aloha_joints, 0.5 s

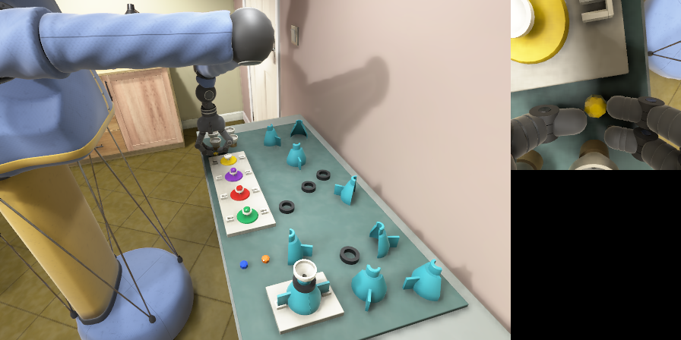R joints 89 5 -113 114 -70 -10 25, 511 128 21, 0 -1 -100, -99 13 0, 16, tips 0 -20 159, 15 19 160, -15 19 160. Torso joints 756. Base. Camera 551 -953 668, 9 81 -58, 99 -16 -6
[1.552, 0.080, -1.973, 1.990, -1.215, -0.181, 0.441, 0.11, 0.000, -0.020, 0.159, 0.015, 0.019, 0.160, -0.015, 0.019, 0.160, 0.756, 0.000, 0.000, 0.000]

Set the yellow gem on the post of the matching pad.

[1.548, 0.080, -1.975, 1.987, -1.212, -0.187, 0.438, 0.07, 0.000, -0.017, 0.157, 0.015, 0.014, 0.159, -0.015, 0.015, 0.159, 0.756, 0.000, 0.000, 0.000]
